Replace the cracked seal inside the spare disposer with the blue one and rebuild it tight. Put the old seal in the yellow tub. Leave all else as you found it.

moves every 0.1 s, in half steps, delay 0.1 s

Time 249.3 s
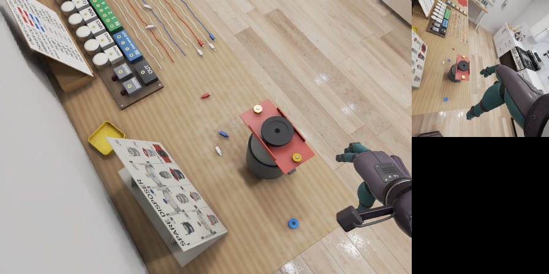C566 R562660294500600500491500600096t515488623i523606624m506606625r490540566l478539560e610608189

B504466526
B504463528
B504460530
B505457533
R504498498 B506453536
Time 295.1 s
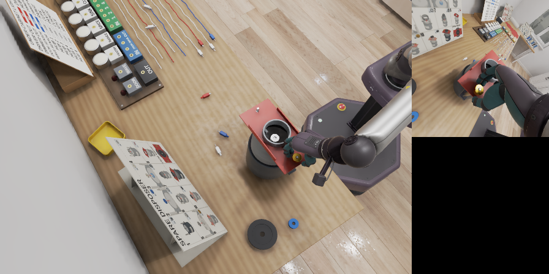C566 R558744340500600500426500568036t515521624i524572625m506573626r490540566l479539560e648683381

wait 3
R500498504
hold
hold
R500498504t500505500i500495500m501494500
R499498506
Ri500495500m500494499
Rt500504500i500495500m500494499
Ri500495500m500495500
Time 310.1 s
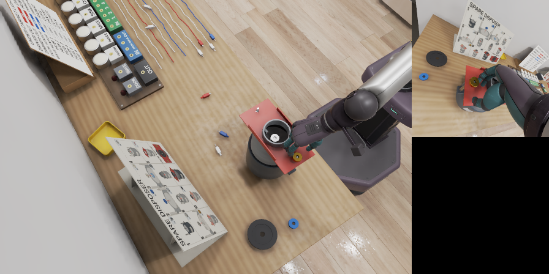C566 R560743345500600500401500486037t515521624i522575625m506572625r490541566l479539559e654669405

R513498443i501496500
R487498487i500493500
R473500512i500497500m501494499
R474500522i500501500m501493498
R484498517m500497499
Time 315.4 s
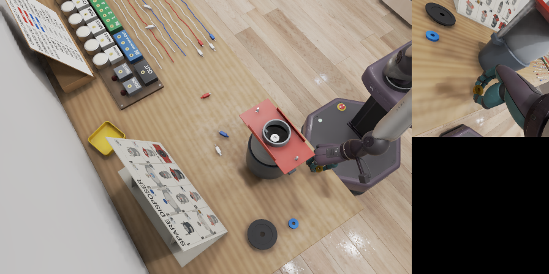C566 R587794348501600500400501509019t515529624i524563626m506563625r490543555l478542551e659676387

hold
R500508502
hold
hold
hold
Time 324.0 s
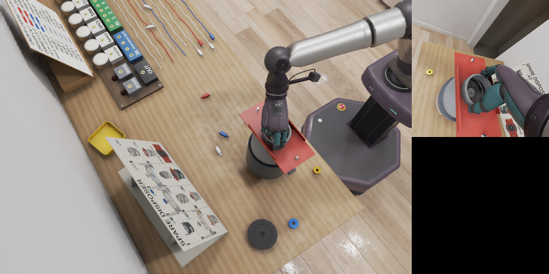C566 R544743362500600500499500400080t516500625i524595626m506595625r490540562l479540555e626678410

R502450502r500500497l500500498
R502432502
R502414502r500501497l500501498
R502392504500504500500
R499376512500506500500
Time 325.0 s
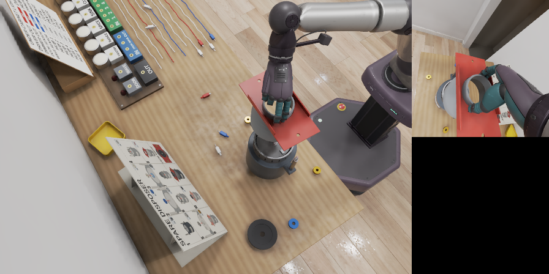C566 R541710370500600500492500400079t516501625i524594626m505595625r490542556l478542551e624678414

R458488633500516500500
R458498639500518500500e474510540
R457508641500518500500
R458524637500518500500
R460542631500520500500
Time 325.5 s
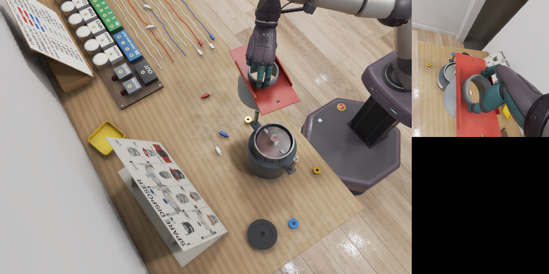C566 R532709397500600500480500402079t516501625i524594626m505595625r490542556l478542551e620680422

R463566619500520500500
R469588606500520500500
R474606586500520500500
R480620570502520500500
R485630555502518500500e494506501
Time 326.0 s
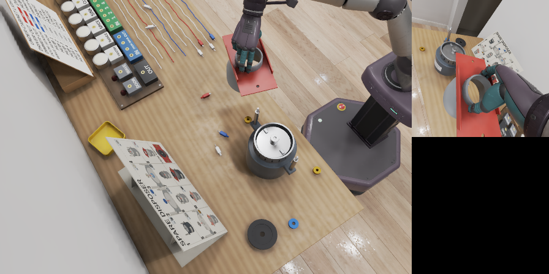C566 R525726419501600499467500406079t516501625i524594626m505595625r490542556l478542551e616682430

R490636541502518502500e490508497
R493638530500516502500e486512497
R496638524500516502500
R498634518500514500500
R501626516502512500500
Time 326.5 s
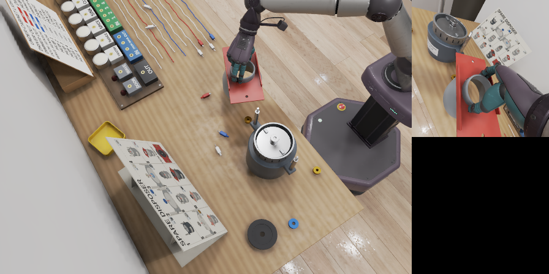C566 R522755427500600499455500411079t516501625i524594626m505595625r490542556l478542551e614684430

R501606510502508500500
R501584506t501550492i497474499m502471495r500501500
R502558502
R502536500500502502500
R504518500
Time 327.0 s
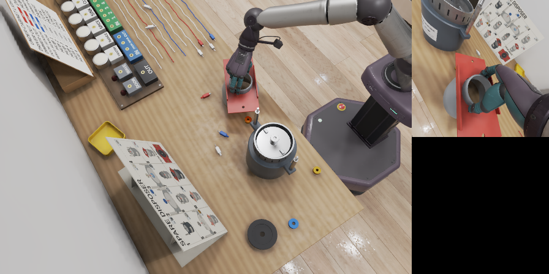C566 R522775429501600500451500413079t515501625i524594626m506595625r490543556l478542551e609688432

hold
hold
hold
R502496500500500500500
hold
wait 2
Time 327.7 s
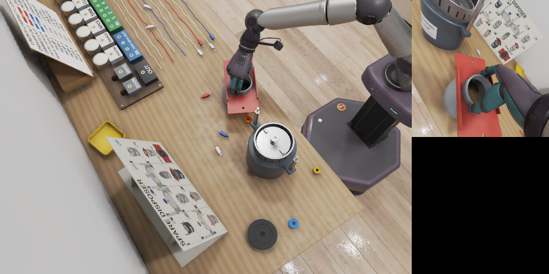C566 R522777429499600499451499413079t515500625i525594626m506595625r490543556l478542551e609688432

R502494500500500500500
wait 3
R502496500t503548493i496475500m501472496
R502502498t501523500i498488501m501486499
R502504498502498498500t500499500i500501500m500500501
Rt500498500i500502500m500502500
R502500498t499497500i500504500m500504500
R502486500t500493499i500509499m500511500r500499502l500499502
R502472500t500491498i499508499m500510500r500497504
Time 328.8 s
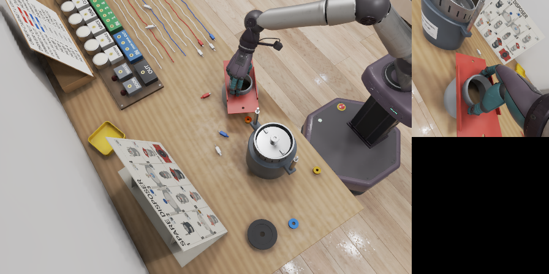C566 R522777429500600499451500413086t515496625i525597626m506597626r490543556l478542551e609689432

R502458500t500493498i499505498m500506499r500498506l501498505
R504456500t500497499r500500504l500499504
R504468500r500500503l500500503
R502482500i500504499r500500502l500500502
Rr500500502
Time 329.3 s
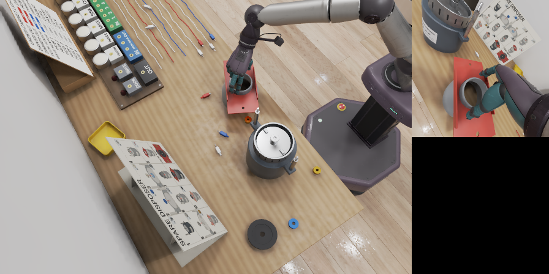C566 R522771429500600500451500413096t515488623i523601626m506607625r490541562l478540556e611687432

Rr500500502l501500501
Rr500500502l501500501
hold
Rl500499501
hold
R504498500
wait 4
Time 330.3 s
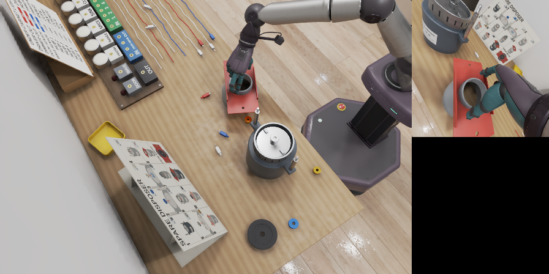C566 R522770429500600500451500413096t515488623i524605625m506607625r490541566l478539559e611686432

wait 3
R502480496500502500500t500514502i500490501m500489501
R505460492500506500500t500517502i500488501m500487501
R510438479500514500500i500489500m500488500
R515426461500522500500t499509499i500491499m500489499
R523416442500532500500t499509500i500490500m500489500
R527412424500538500500t500512500i500489500m500488500
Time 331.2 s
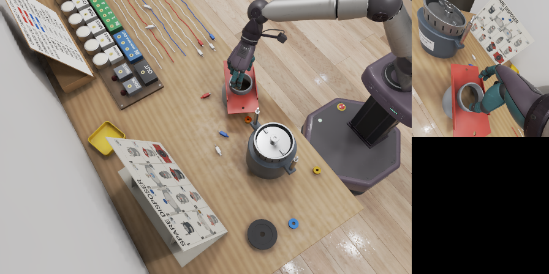C566 R523762426501600500446500416070t515505625i523590625m506591625r490541566l478539559e615683430

R529414418500544500500t500511500i500488500m501488500
R531420418500546500500t500509500i500490500m501489500
R531428418500546502500t500503499i500497499m500497499
R531434418500546502500t502519495i499490498m499490497r500500498l501500498
R529444416500546500500t501505499i500497500m500497500r500499500l501500500e572478452
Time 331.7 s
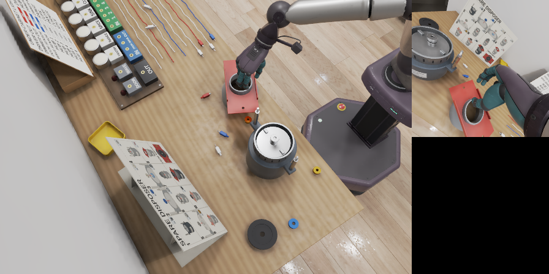C566 R528745410501600500423500436039t515520625i523574625m507574625r490541566l478539559e632673420

R530452414500548500500t501516496i500490499m500491498r500500499l501500499
R532464410500548500500t499491502i501503501m500503502r500500502l500500502
R534472407500548500500t499491502r500500501l500500501
R534484405500548500500
R535492401500548500500
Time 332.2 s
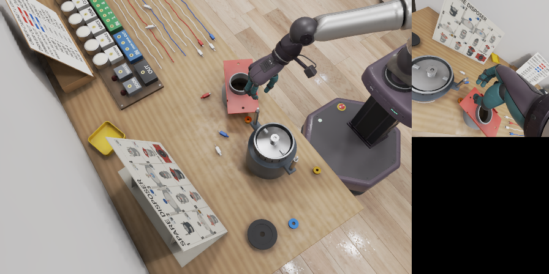C566 R535736392501600500406500465030t515525624i524570625m506571625r490540566l479539559e646669411

R535504397500546500500
R537514395500546502500
R535532401500544502500
R532548412500540500500
R524562436500532500500
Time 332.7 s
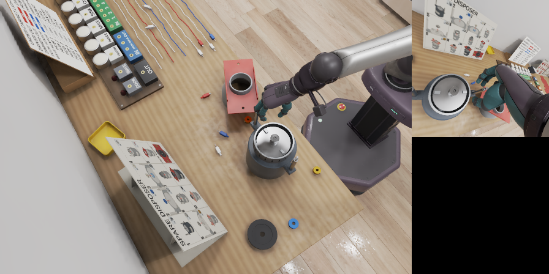C566 R542738371500600500400500497035t515521624i524572625m506572626r490540566l479539559e654671398

R516570459500526500500
R508564481
R505552492500508500500
R502538500e498514476
R502528502
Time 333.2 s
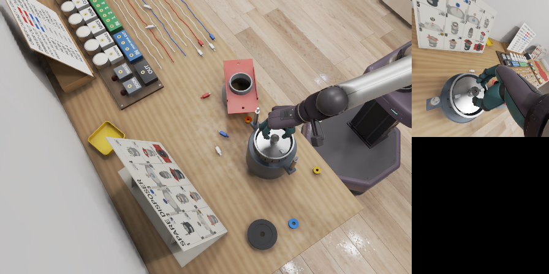C566 R545751361500600500401500514035t515521624i524572625m506572626r490540566l479539559e655677386

R502518502
hold
hold
hold
hold
hold
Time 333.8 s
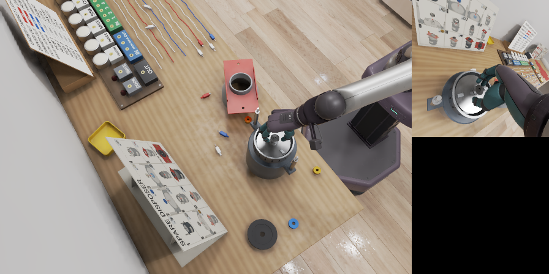C566 R545754361500600500401500514035t515521624i524572625m506572626r490540566l479539559e655678384

hold
R500500504
hold
hold
R500498504
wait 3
Rt500505500i500495500m500495500
R500500502
Rt500505500i500495500m500494500
Rt500504500i500495500m500494500
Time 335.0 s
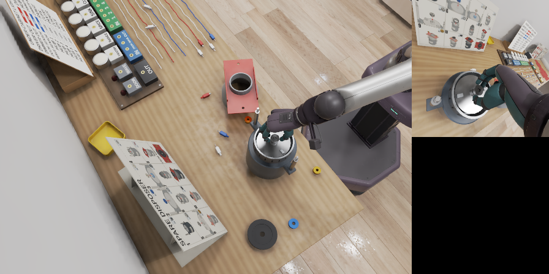C566 R545755361500600500401500514027t515526624i524567625m506568626r490540566l479539559e655678384

Rt500504500i500495500m500494500
Rt500499500i500495500m500494500
Rt500505499i499498499m500497498
R502500504500498500500t502518495i499493497m500492496r500500498l500500498
R502500504500480500500t503529490i498488496m500488494r500500497
R500498504500462500500t503531488i498486495m499485493r500500497l501500497
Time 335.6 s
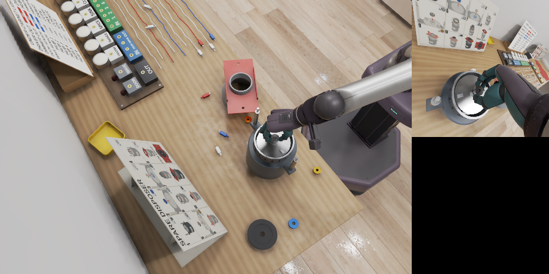C566 R545755361500600500401500513020t515528624i524563625m506563625r490540565l479539558e655679384

R500498504498446500500i497485495r500500497
R500498502498440500500r500500497l501501498
R500498502500438500500r500500497l501501498
R500498502500436500500r500500497l500500498
R500498502500436500500l500500498
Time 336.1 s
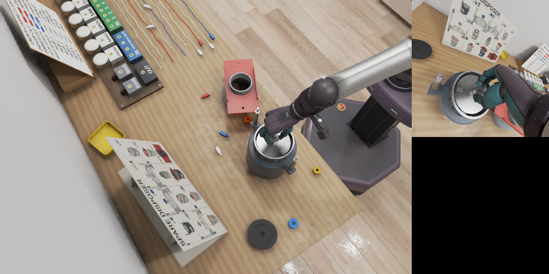C566 R545755361501600500403501475018t516529624i523563625m505562625r490540560l479540555e650673396

R500498502498436502500r500501497l500500498
R500496502498438502500
R500496502498440502500
R500496502498456500500t501530488m501487494r500501499l500501499
hold
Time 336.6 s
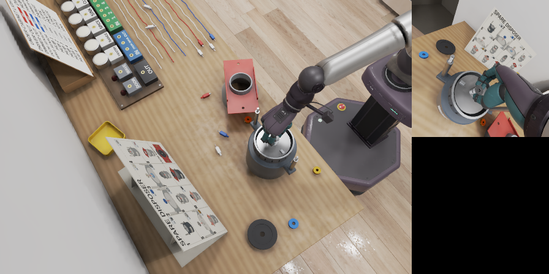C566 R545755362500600500423500436018t516529624i523563625m505561625r490541557l479540552e642671409

hold
Rr499501499l500501499
R502498502
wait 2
R502496502t500523492i499488496m499490496r500501500
Rt500508498i500496499m500496499r500501500
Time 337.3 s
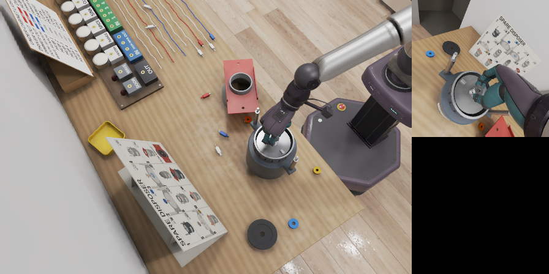C566 R545755362501600500427500431018t516529624i523563625m507562625r490542556l478542551e639671411

Rt500499500i500501500m500501500r500499500
R499496506t500497500i499503500m500503500r500499500
R492496525t500496500i499505500m500505500
R484498547t500493500i500509500m500510499r500499504l500499504
R494500550t499495500m500507500l500499503
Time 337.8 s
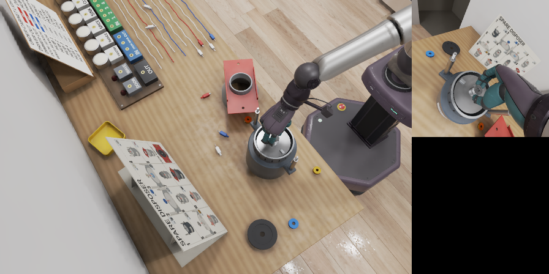C566 R544754362500600500427500431025t516526624i523567625m507566626r490542556l478542551e639671412

R509500535i500505500r500499507l501498505
R526500500i501500500l500500503
R533500471i500498500r500500504l500501503
R546500456i500495500r500500502l500500502
R552500452t500501500i501492499r500500502
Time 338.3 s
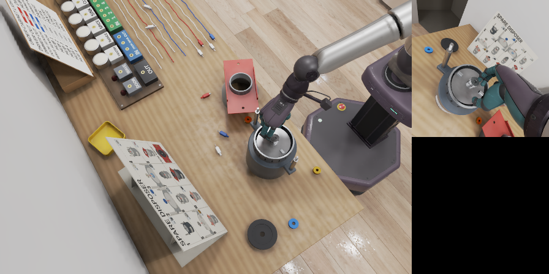C566 R545754367500600500427500432040t515521624i523578626m507573626r490540564l478540557e641670414

R518500474i501490499
R478500494i500493499m501493498l501500501
R452500526i500499500m500490498
R454500548500500500500i500502500m500492498l501500501
R480500550i500503500m500497499l500499501
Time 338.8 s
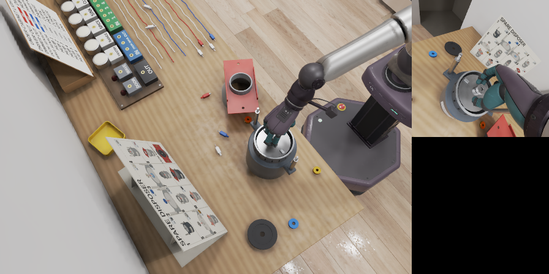C566 R546754362501600500427500431035t515521624i524570625m507573625r490540566l479540559e641670412

R505498535m500501500
R524498500m500503501
R533498471
R546500456i500495500
R552500452i501492500
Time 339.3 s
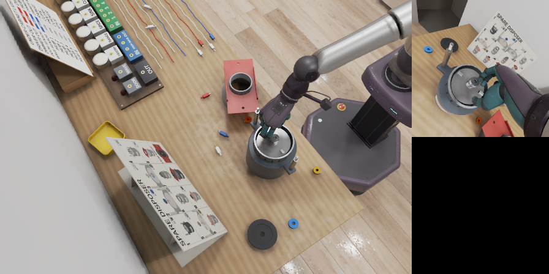C566 R545754367500600500427500432038t515522624i523578626m507572625r490540566l478539560e641670414

R519500472i500490499e508502483
R481500488i500493499m500493499
R464500501i500500499m500491498
R472500504i500502500m500493498
Rm500498499
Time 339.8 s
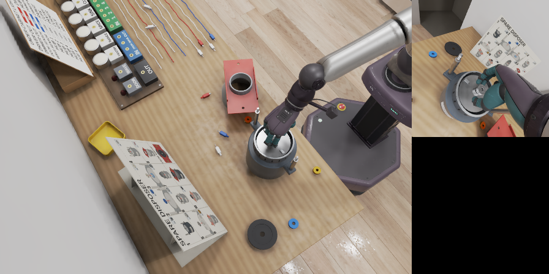C566 R546754361500600500427500431034t515522624i524569625m506573625r490540566l478539560e641670411

Rm500501500
Ri500501500m500502501
hold
R505498507
R511496515
R525494514
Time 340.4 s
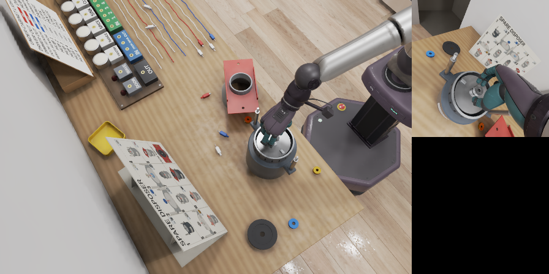C566 R545754362500600500427500431035t515522624i524572625m506572625r490540566l478539560e640671411

R542494500
R555496493
R558498497i500498500m500496499
R547500516m500491498
R525500538m500487497
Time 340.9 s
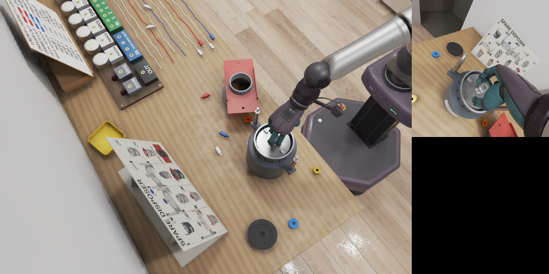C566 R552754362500600500427500431040t515522624i524573625m507582627r490540566l478539560e646668414

R495500552m499488497
R467500557m499491497
R447500554m498495499
R439504537m499501501
R442500515m500504502
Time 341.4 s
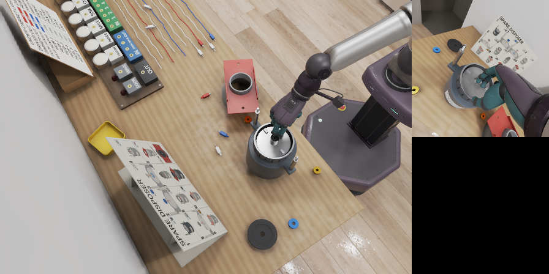C566 R552754370500600500428500431031t515522624i524569625m506567623r490540566l478539560e646668417

R455502490i500507501m500505502
R481502468i500508501m500505501
R508498455i500503500
R534496451i500502501
R554496455
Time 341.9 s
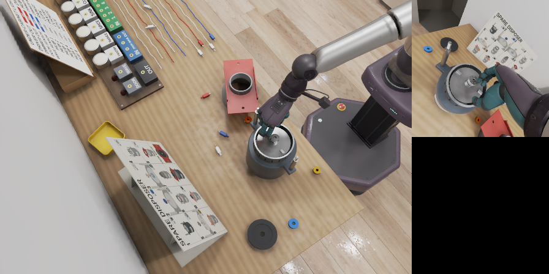C566 R544754368500600500427500432036t515522624i523574625m506572625r490540566l478539560e640670414

R565498468i501496500
R561498489i501494499
R549500512m501490498
R525500536m501487498
R495500552m500487498
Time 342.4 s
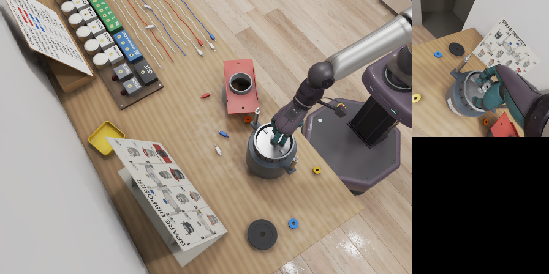C566 R554753362500600500427500431039t515522624i524572625m507580626r490540566l478539560e647668414

R469500559m499491498
R447500556m498494499
R438504541m499502501
R442500515i499503501m499504501
R457502490i499508501m500505501
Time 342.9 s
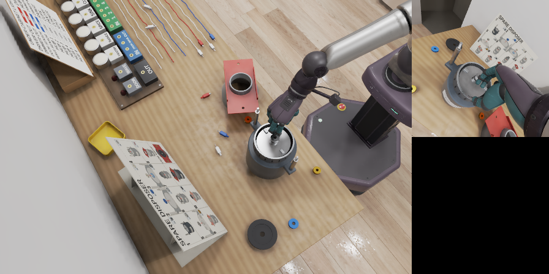C566 R549753371500600500428500431029t515522624i524566624m506566624r490540566l478539560e645668417

R481502468i500508501m500505501
R508498455
R534496453i501501500
R554496455i501499500
R565498468i501496500
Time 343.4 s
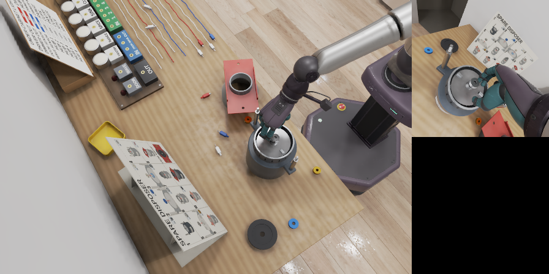C566 R545754366500600500427500432038t515522624i523577625m506572625r490540566l478539560e641670413

R563500489i501494500
R549500512i500497500m501491498
R525500538i500499500m500488498
R493498552m499488498
R467498559m499491498
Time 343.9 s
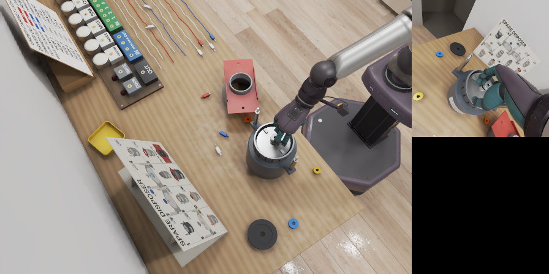C566 R555753363500600500428500431037t515522624i524572625m507576626r490540566l478539560e648667415

R447500558m498493498
R438504543m499501501
R444502515m499503501e462518481
R455502490i500508501m500505501
R481502468i500508501m500505501
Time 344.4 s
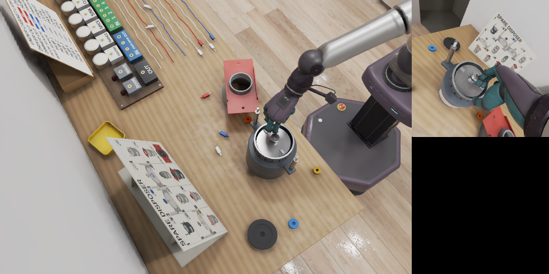C566 R547753372500600500427500431030t515522624i524566624m506567624r490540566l478539560e643669416

R508498455i500506501
R520496452
R512496457
R501498468i501498499
Ri500497499
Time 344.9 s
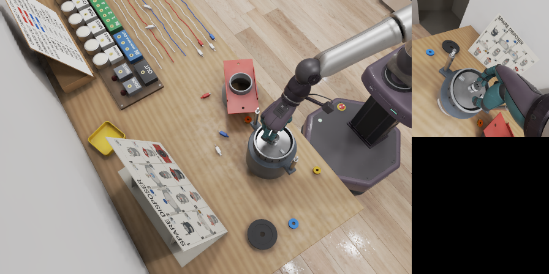C566 R546753364501600500427500431037t515522624i523577626m506572625r490540566l478539560e641670412

Ri500497499
hold
Ri500498500
hold
R499498506
R490500527
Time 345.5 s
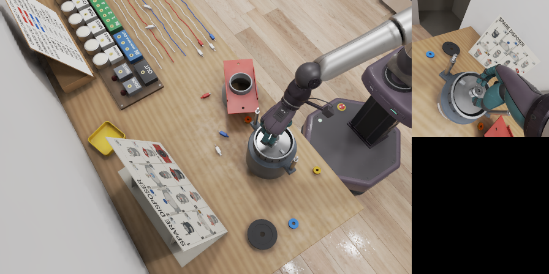C566 R545753361500600500427500431035t515522624i524572625m506572625r490540566l478539560e641671411

R484500547
R492500549
R509500533
R524498498
R535498471
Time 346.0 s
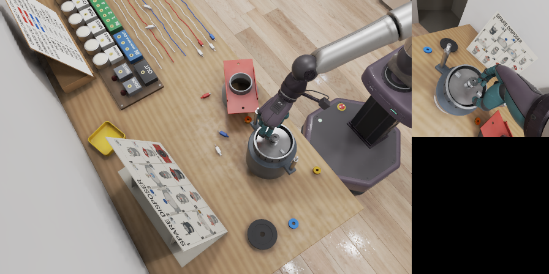C566 R543754368500600500427500431037t515522624i524575625m506572625r490540566l478539560e640671413

R548500456
R552500454i501493500
R518500474i501491499
R478500494i500493499
R454500526i500499500m501491498
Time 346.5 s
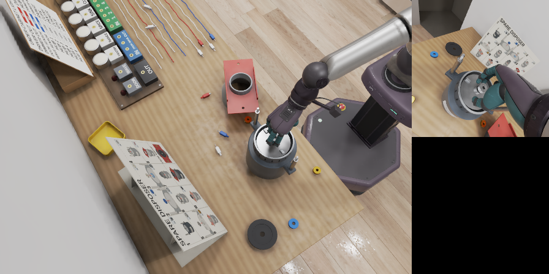C566 R548753361500600500427500431036t515522624i524570625m506576626r490540566l478539560e643670412

R454500548i500502500m500493498
R480498550m500497499
R505498535m500501501
R524498500
R533498471i499498500
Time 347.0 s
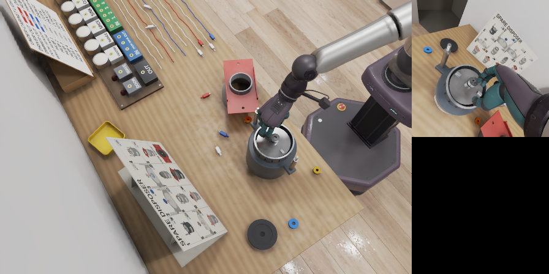C566 R544753368500600500427500431037t515522624i524576625m506571625r490540566l478539560e640670414

R546500456i499495500m500501500
R552500452i501493500
R521500472i501490499
R481500492i500492499m501493499
R454500526i500499500m500491498
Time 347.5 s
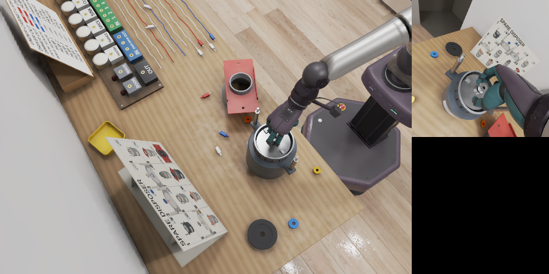C566 R549753361500600500427500432038t515522624i524570625m506578626r490540566l478539560e644669413

R452500548i500502500m500493498
R478500550i500503500m500497499
R505498535m500501500
R524498498m500502501
R535498469
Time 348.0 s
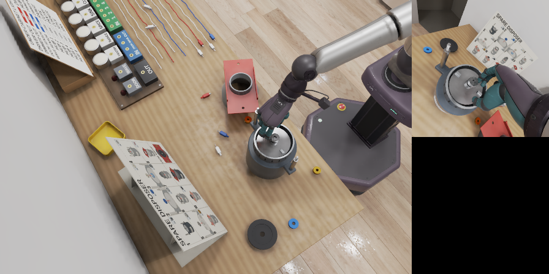C566 R544753368500600500427500432037t515522624i523576626m506571625r490540566l478539560e641670414

R546500456i500496500
R554500455i501494500
R518500474i501491499
R481500492i500493499
R454500524i500499500m500490498e465514487
